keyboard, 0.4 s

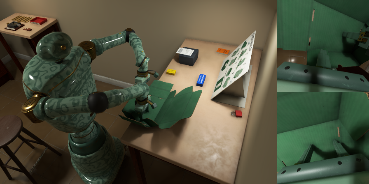R -79 968 796, 0 100 0, -46 0 -89, 65. L -84 932 945, -9 95 -29, -45 -30 -84, 0. Base. Camera 983, -8 69 71, 99 12 0

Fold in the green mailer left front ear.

L> d24 r12 w14 i1 l2
